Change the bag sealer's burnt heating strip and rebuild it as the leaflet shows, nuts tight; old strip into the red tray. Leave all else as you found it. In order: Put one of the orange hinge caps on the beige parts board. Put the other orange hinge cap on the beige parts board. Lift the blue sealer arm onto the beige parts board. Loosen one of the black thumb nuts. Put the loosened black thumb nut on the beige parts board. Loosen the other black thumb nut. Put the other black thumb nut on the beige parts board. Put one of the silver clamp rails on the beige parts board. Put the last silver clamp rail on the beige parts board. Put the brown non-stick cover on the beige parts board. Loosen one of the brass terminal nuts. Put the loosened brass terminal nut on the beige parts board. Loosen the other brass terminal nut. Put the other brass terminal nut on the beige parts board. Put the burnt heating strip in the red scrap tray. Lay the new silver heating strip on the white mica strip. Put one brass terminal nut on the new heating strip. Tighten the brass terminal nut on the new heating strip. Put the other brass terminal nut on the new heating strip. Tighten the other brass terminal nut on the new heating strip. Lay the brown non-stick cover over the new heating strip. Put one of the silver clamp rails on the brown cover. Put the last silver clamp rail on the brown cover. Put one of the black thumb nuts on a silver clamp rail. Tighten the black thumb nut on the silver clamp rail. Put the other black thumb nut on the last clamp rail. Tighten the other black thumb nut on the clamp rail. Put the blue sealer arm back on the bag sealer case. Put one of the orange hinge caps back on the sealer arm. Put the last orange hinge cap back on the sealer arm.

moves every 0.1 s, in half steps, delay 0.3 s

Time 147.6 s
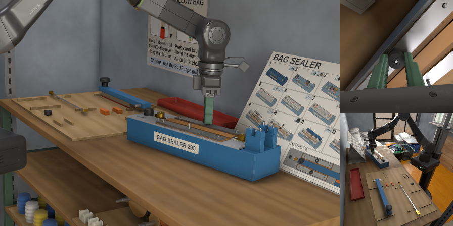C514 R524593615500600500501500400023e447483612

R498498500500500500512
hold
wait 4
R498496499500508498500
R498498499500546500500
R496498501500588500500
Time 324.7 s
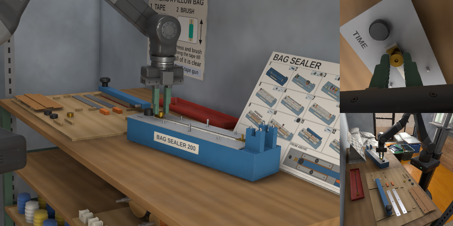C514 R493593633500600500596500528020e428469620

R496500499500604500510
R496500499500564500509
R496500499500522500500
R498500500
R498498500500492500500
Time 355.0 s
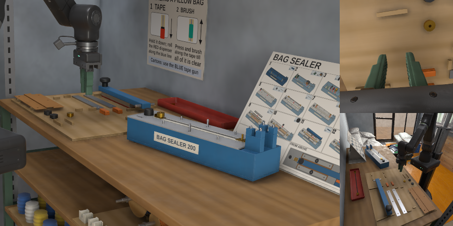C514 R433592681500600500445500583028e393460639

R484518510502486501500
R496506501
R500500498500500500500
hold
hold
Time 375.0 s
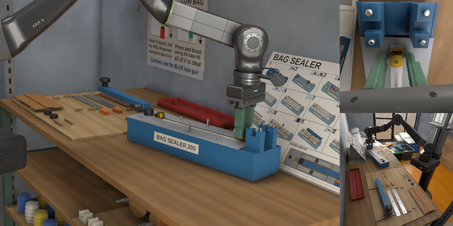C514 R544594584500600500445500416029e460497596

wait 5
R496498501
hold
R494498501
hold
hold
R494498501500546500500
R494498501500594500500
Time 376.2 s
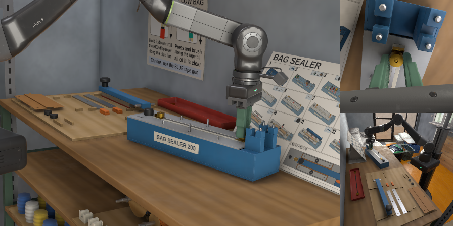C514 R544594584500600500453500412020e460496596

R494498501500608500500
R494498501502610500500
R494498501502610500500
R494498501500610500500
R494498501500612500500
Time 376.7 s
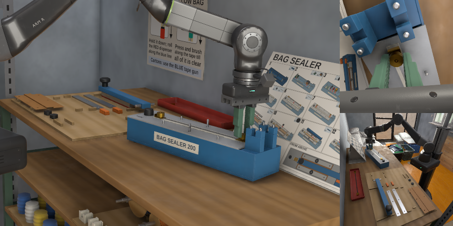C514 R544594584500600500409500459020e460496596

R494498501500612502500
R494498501502610501500
R494498501502610500500
R494498501500612500500
R494498501500612502500
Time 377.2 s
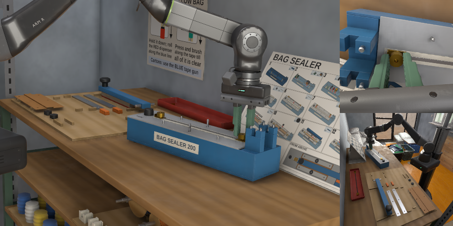C514 R544594584500600500420500559020e460496596

R494498501502610501500
R494498501502610501500
R494498501502612501500
R494498501500612500500
R494498501500610500500
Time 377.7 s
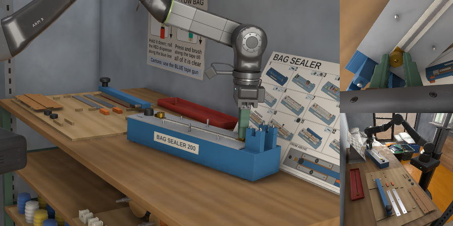C514 R544594584500600500512500599020e460496596

R494498501502610500500
R494498501502612500500
R494498501502612500500
R494498501502610500500
R494498501502610500500
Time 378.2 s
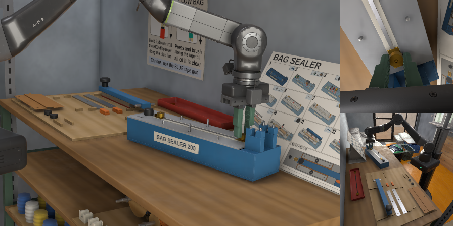C514 R544594584500600499592500538020e460496596

R494498501500612500500
R494498501500612502500
R494498501502610501500
R494498501502602500510
R494498501500564500509
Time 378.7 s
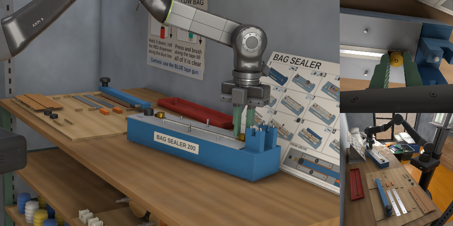C514 R544594584500600499578499438020e460496596

R494498501500524502500
hold
R498498500500492500500
R498498499500452500500
R498498499500412500500
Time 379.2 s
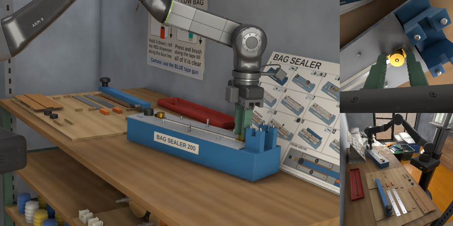C514 R543594584500600500529500404030e460496596

R498498500500394500500
R498498500500390500500
R498498500500390500500
R498496499500392500500
R496498499502392500500
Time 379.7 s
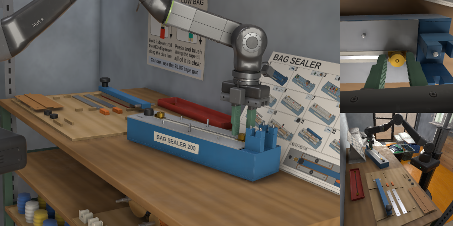C514 R543594584500600500583500444029e460496596

R496498501502390500500
R498498500500390500500
R498496500500390498500
R496498501500390498500
R496498499500390500500
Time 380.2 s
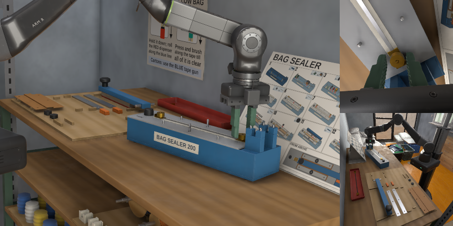C514 R543594584500600500590500544029e460496596

R498498499500390500500
R498498499500392500500
R498498500500392500500
R498498500500390500500
R496498501500390498500
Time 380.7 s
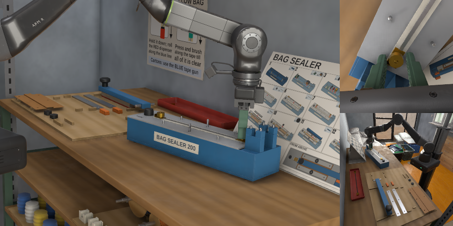C514 R543594584500600500505500600029e460496596

R496496501500390498500
R498496500500390500500
R498498499500392500500
R498500499500392498500
R496498499500390498500
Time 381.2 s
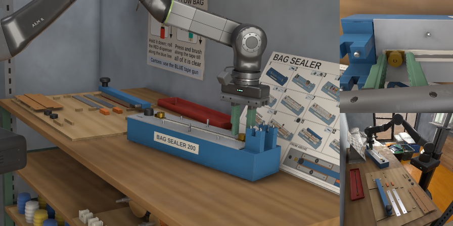C514 R543593584500600500416500554029e460496596

R496496501500390500500
R498496500500390500500
R498498500500390498500
R498498499500398498472
R498498499500438500500
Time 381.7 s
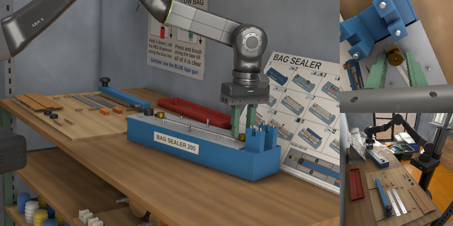C514 R543594584500600500412500453029e460496596

R498498500500480500500
hold
hold
hold
hold
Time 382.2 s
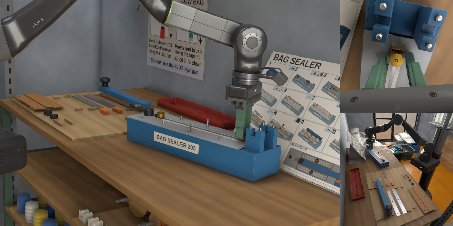C514 R544594584500600500454500411020e460496596

hold
R496498501500546500500
R496498501500594500500
R496498501500608500500
R496498499500610500500
R496498499500610500500
R496498499500610500500
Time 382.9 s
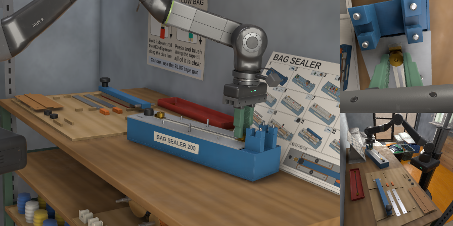C514 R544594584500600500419500441020e460496596

R496498499500610500500
R496498499500610500500
R494498500500610500500
R494498500500610500500
R494498500500610500500
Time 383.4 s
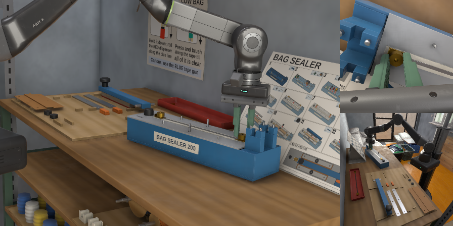C514 R544594584500600500409500542020e460496596

R494498500500608500500
R494496500500608502500
R494496501502610501500
R492496502502610500500
R492496502500610500500
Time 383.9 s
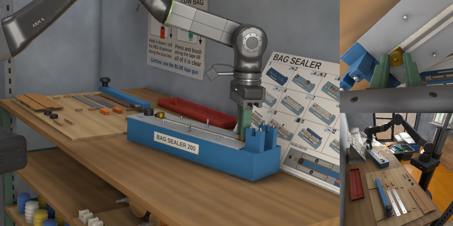C514 R544594584500600500491500600020e460496596

R492496502502610501500
R494496501502610501500
R494496501502610501500
R495496503502610500500
R495496503500608500500
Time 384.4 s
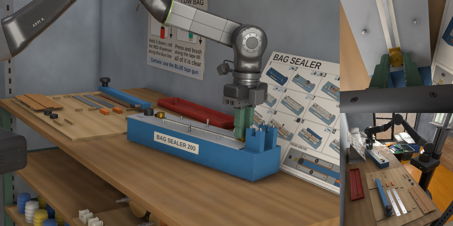C514 R544594584500600500583500556020e460496596

R495496503500608500500
R495496503502610500500
R497496503502610500500
R497496503502610500500
R497496503502602500510
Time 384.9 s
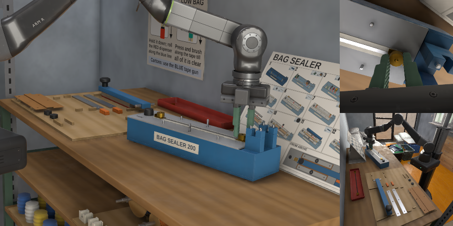C514 R544594584500600499590500456020e460496596

R497496503502562500509
R497496503502520500500
hold
hold
R498498499500500500500
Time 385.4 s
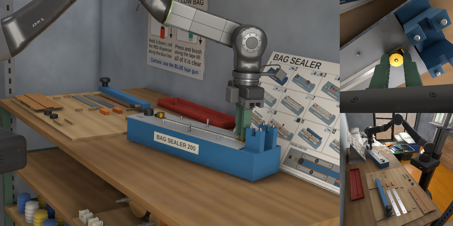C514 R544594584500600499530499405020e460496596

R498498499500492500500
R498498499500452500500
R498498499500410500500
R496498501500392500500
R496498501500390500500
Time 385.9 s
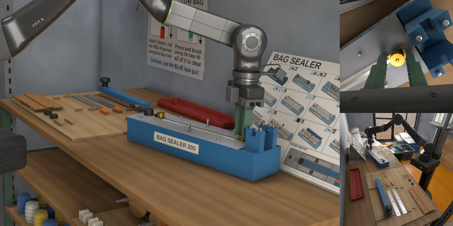C514 R544594584500600500537500407029e460496596

R498498500500390500500
R498498499500388500500
R498498499500388500500
R498496500500390500500
R496498501500390500500
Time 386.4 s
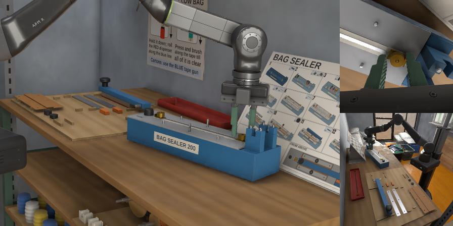C514 R544594584500600500599500484029e460496596

R496498501500390500500
R498498499500390500500
R498498499500388500500
R496498501500388500500
R496498501500390500500
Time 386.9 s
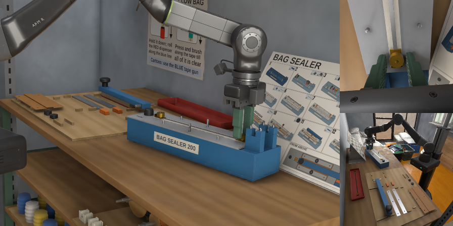C514 R543594584500600500562500579029e460496596

R498498500500390500500
R498498499500388500500
R498496499500388500500
R498496500500390500500
R496498501500390500500
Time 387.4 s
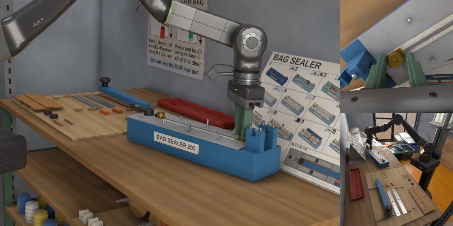C514 R544594584500600500460500592029e460496596

R496498501500390500500
R498498499500388498500
R498498499500396498472
R498498499500438500500
R498498500500480500500
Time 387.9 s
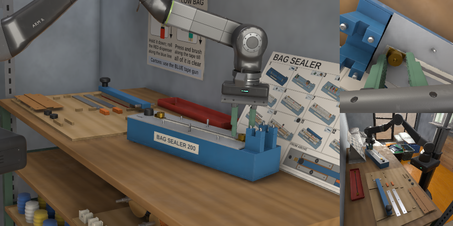C514 R543594584500600500400500509029e460496596

hold
hold
hold
hold
hold
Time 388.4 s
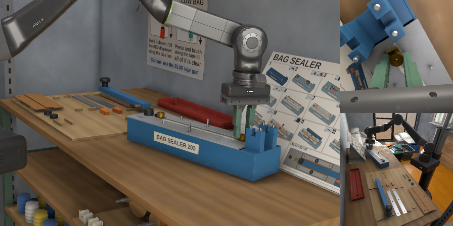C514 R544594584500600500404500471020e460496596

R496496499500544500500
R496496501500590500500
R496496499500606500500
R496496499500606500500
R494496500500606500500
R494496500500608500500
R494496501500608500500
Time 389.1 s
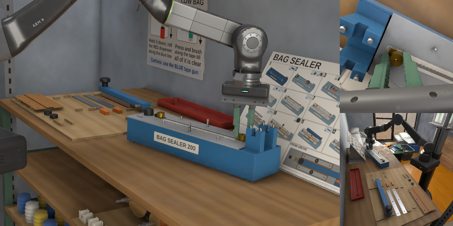C514 R544594584500600500406500534020e460496596

R494496501500606500500
R494496501500606500500
R494496501502608500500
R494496501502608500500
R494496501502606501500
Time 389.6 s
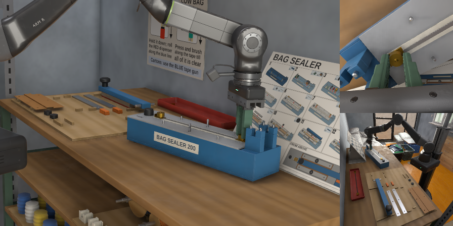C514 R544594584500600500479500598020e460496596

R494496501502606501500
R494496501500602500500
R494496501500580500500
R494496501502558500500
R495496503502548501500
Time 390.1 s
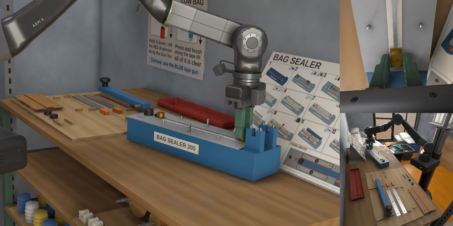C514 R544594584500600500572500569020e460496596

R495496503502546501500
R495496503500546500500
R495496503500544500500
R495496503502534500500
R495496503502524500500
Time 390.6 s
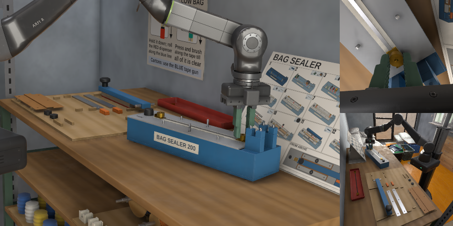C514 R544594584500600500597500522020e460496596

R495496503500518500500
R495496503500516502500
R495496503502516501500
R495496503502518500500
R495496503500530500500
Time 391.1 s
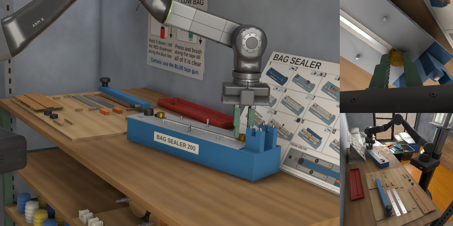C514 R544594584500600499600500497020e460496596

R495496503500540500500
R495496503502534500500
R494496501502522500500
R496498501500492500500
hold
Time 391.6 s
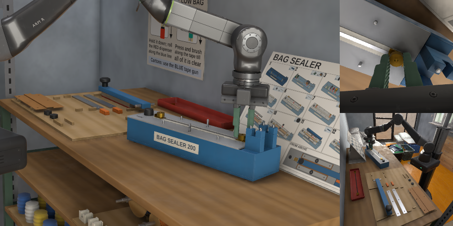C514 R544594584500600499596499473020e460496596

hold
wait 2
R496498501500498500510
R496498501500498500509
hold
hold
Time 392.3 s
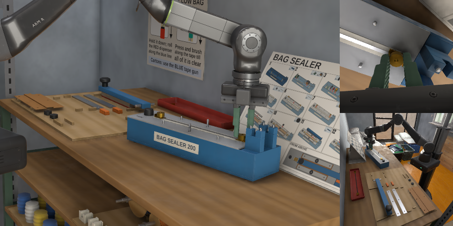C514 R544594584501600499596499473020e460496596

R496488499
R494468501
R479456516500496500500
R453458543500492500500
R431468563500490500507
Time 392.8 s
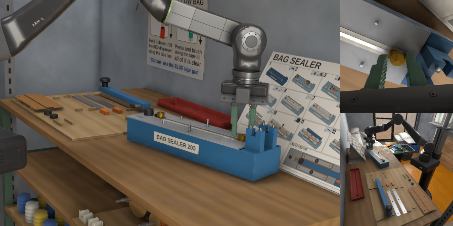C514 R543592584500600499597499474029e459496596

R422478569500490500500
R420486569500490500500
R421490571500488500500
R419492572500488502500
R419494572500488502500
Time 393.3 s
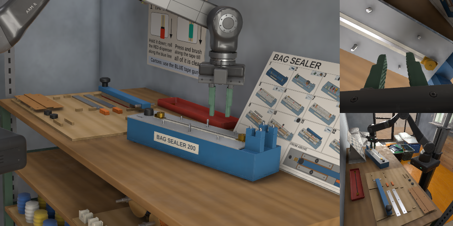C514 R528584598501600499598499482035e448482602

R421496571500488500500
R421498571500488500500
R418498570500488502500
R419500572500488502500
R419500572500488500500
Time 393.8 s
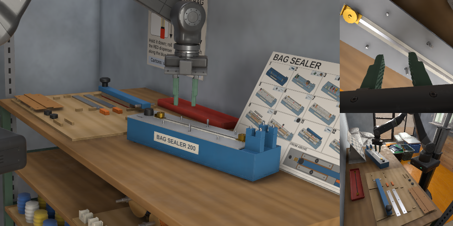C514 R506583619501600499600499494036e433470611

R419500572500488500500
R418502570502488500500
R420502569502488501500
R421502571500488502500
R421504571500488500500
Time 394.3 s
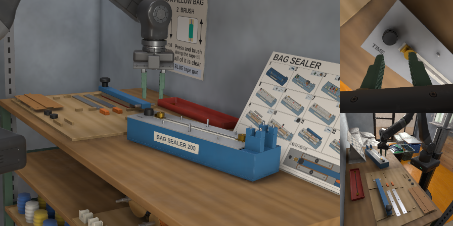C514 R484583639501600499600499505036e420463619

R421504571500490500500
R420504569500490502500
R420506569502488501500
R421506571502488501500
R419506572500488500500
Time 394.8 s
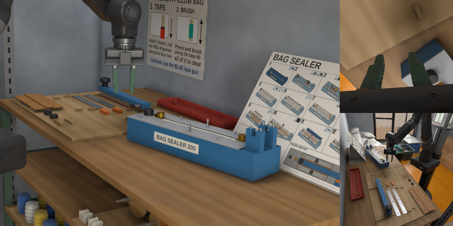C514 R463585659501600499599500516036e407460627

R420506569500488500500
R420508569502488501500
R422508569502488501500
R423508571500488502500
R423508571500488502500
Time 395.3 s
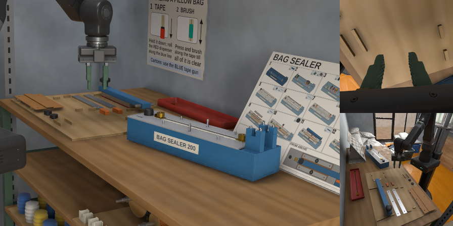C514 R441587679501600499596500528036e397460635

R420510569502488500500
R420510569502488500500
R422510569500488502500
R424512568500488502500
R422512569502488501500
